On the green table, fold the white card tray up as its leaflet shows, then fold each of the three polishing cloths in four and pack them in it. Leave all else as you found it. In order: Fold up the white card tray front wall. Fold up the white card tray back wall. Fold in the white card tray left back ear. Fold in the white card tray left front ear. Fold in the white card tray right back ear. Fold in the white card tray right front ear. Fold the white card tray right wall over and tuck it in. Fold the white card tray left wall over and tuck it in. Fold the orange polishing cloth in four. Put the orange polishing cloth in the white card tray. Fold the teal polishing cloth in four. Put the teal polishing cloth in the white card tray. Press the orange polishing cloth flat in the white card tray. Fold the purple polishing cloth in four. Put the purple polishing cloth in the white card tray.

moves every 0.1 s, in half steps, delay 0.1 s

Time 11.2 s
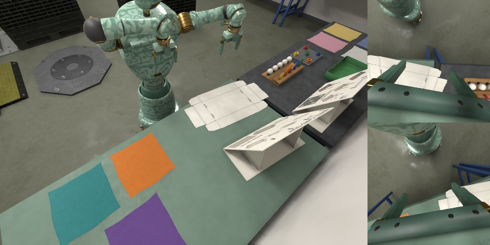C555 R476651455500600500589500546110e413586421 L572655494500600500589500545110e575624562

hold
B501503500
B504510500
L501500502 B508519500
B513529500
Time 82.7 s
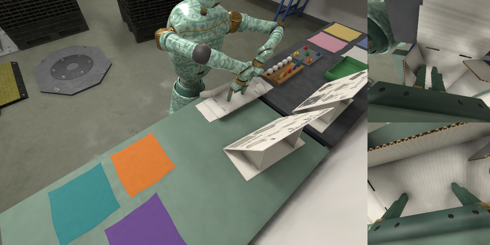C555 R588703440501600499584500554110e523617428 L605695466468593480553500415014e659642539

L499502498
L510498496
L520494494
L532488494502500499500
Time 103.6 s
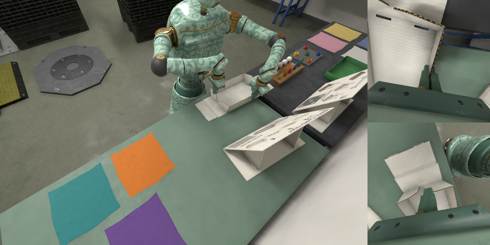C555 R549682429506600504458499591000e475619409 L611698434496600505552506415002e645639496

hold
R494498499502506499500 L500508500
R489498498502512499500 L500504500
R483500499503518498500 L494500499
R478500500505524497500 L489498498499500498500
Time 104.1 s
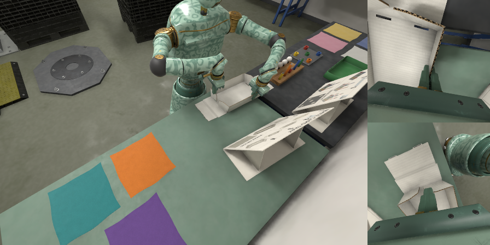C555 R548682429507600504462499592000e474619409 L611698434497600505552506415002e645639496

R473500498505530497500 L482496497500506500500
R468500499505534497500 L479496497500508500500
R468500499505534497500 L476498496500508500500
R468498499506534494500 L475500497499508498500
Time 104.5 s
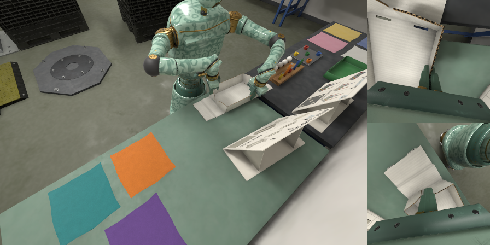C555 R542682428511599506483496598000e466619410 L608697433497600505549506413002e644639494

R468498499506534494500 L475500497499508498500
R468500499505534497500 L476500496500508500500
R470500498505534497500 L476500496500508500500
R470500498507534496500 L476500496500508500500
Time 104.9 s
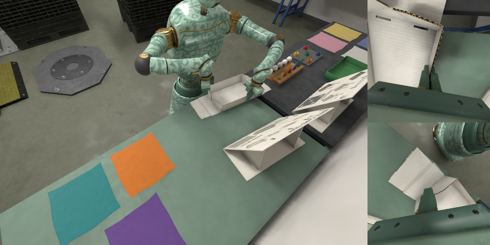C555 R536682428516599506508492599000e456619411 L603697432497600505544505411002e641639491

R466502498507534496500 L476498496499508498500
R464504499510534496500 L475498497500508500500
R462506500511532498500 L476500496500510500500
R463510502512532497500 L476500496500508500500
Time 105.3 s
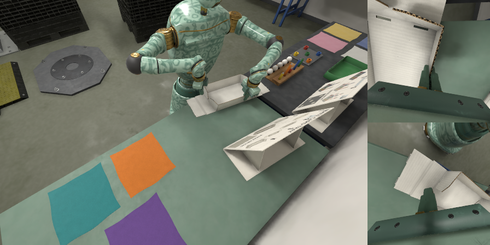C555 R528682427521597507533486593000e445620415 L598697431497600505539506408002e639639489

R461512501511532495500 L476500496499508498500
R458512501511532495500 L477498498499508498500
R461510501512532497500 L479498497500508500500
R461510501512532497500 L482500497500506500500
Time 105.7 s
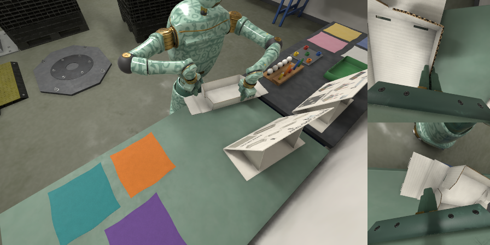C555 R520685427526596510554477581000e433624420 L593697430498600505533505406002e636639486

R461510501512532497500 L487500499500504500500
R460510500512532497500 L490500499
R460510500512532497500
R461512501514534496500
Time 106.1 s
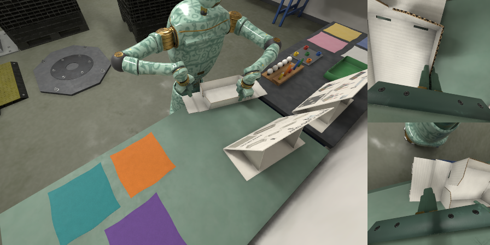C555 R511687427531594511571469563000e422627428 L590697430498600505529506405002e634639484

R462516500511532495500
R462520500511532495500
R468526501512528497500
R477530501511522498500
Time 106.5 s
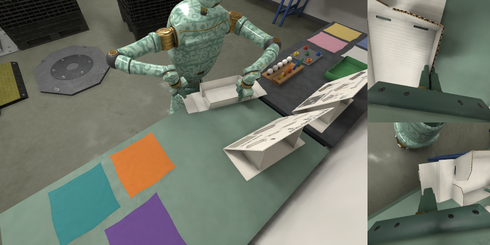C555 R503691427538592511583461541000e412631438 L589697430498600505529506405002e634639484

R484530501509516499500
R488522500506510498500
R493512500502506499500
hold
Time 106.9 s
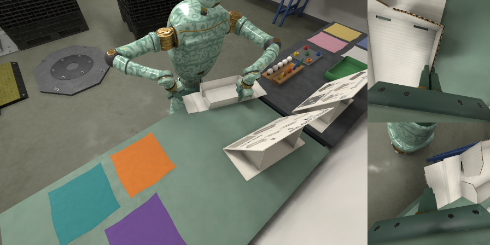C555 R499697427541591513586458527000e409633443 L589697430498600506529506405002e634639484

hold
hold
R500504500
R500510500 L500502500
R499518498500498500500 L500504500
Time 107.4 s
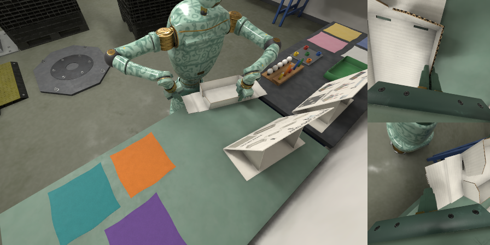C555 R499698427541591512587457526000e409633443 L589697430498600505529506405002e634639484

R498522497 L501504502
R498528497501498502500 L499506503
R501530497 L501510502
R504526500 L501512502
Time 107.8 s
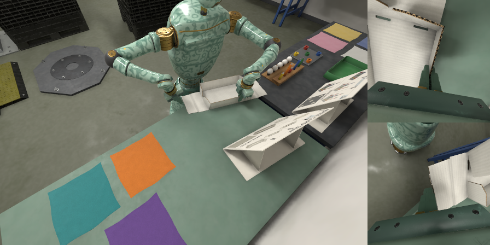C555 R498703426540591513586458527000e410633441 L589698429498600505529505405002e634640484

R506520501 L501514502
R507514500
R506510501 L501516502
R503506501
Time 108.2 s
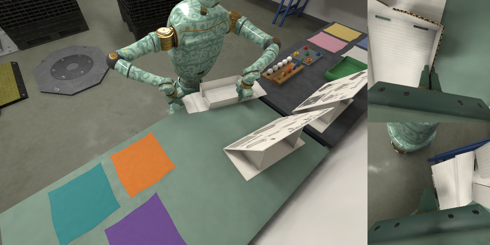C555 R499707426540591513586458528000e412634439 L589698429498600505529505405002e634640484

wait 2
R502498499
hold
R506498501
R511500502
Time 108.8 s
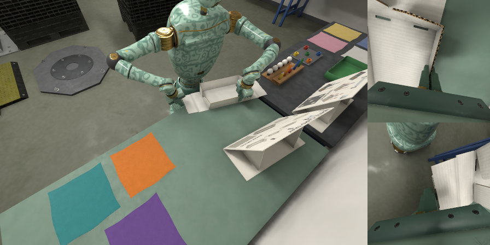C555 R500708426540591513586458528000e412634438 L589698429498600505529505405002e634640484

R511498502
R508494502
R506490501
R506486501
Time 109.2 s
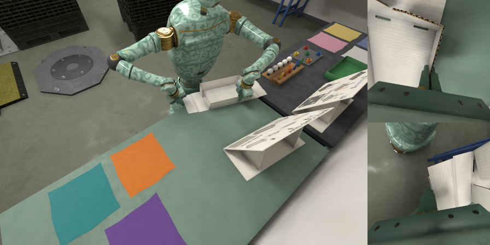C555 R502707427540591513586458528000e413634437 L589698429498600505529505405002e634640484

R506478501
R508472502
R511468502
R515462505
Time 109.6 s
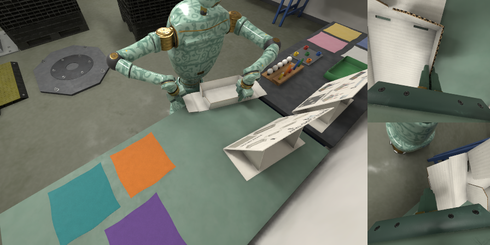C555 R502703427540591513587458528000e413633438 L589698429498600505529505405002e634640484

R519458504
R523456507e509482487
R529456508500500500500
R534456509499500503500
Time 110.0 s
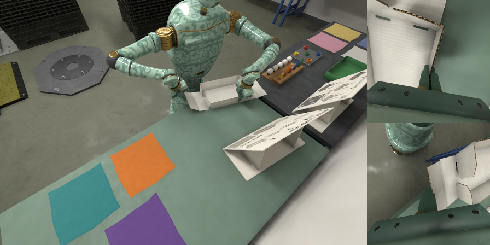C555 R505694428540591513587458528000e414631436 L589698429498600505529505405002e634640484

R537458510497500507500
R538462511495500508500
R538468511496500509500
R538472511498500511500
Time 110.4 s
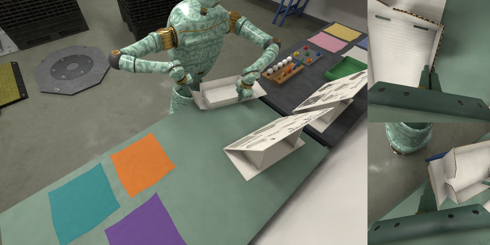C555 R512685430536593511588462529000e420626429 L589698429498600505529506405002e634640484

R535478511498500511500
R529484508498500508500
R517492504499500506500
R507498500
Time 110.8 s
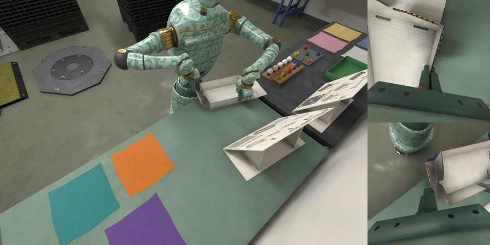C555 R519680433529595509591470529000e431620422 L589698429498600505529506405002e634640484

hold
hold
R515492505499500503500
R529484508
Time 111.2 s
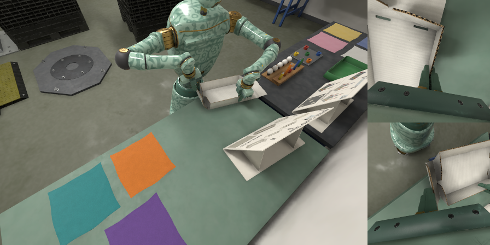C555 R520680433528596509591471529000e433619421 L589698429498600505529506405002e634640484

R541484512499500503500
R544488513498500504500
R546494513
R546498513500500500533
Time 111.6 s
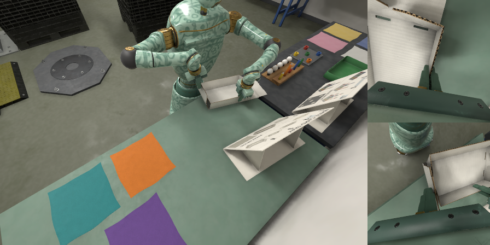C555 R527677435525597508592474529000e443614417 L589698429498600505529505405002e634640484

R529508508
R511514502502500499528
R506518501
R508518502500500500508
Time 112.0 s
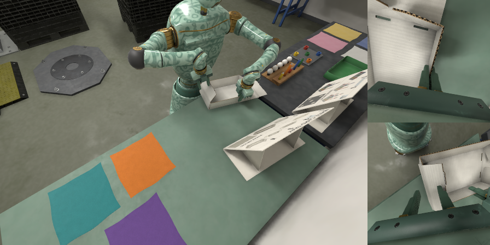C555 R533678437525597508592474529043e451613414 L589698429498600505529506405002e634640484

R511520502
R508522502500500500503
R506520501
R504516500
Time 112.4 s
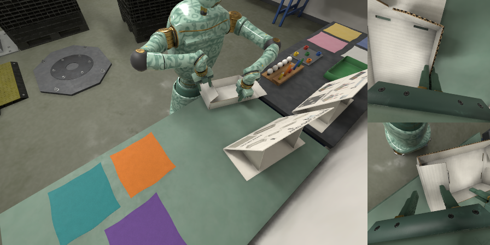C555 R535681438525596508592473529055e453615413 L589698429498600505529505405002e634640484

hold
hold
hold
R500506500
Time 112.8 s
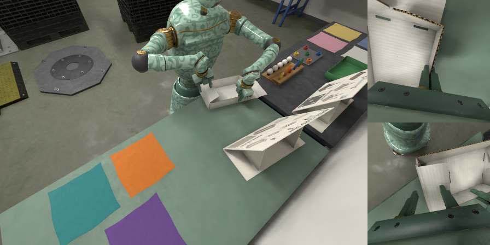C555 R536683438526596508592473529055e454616412 L589698429498600505529505405002e634640484

R502510499
R503512501
R503512501
R503514501
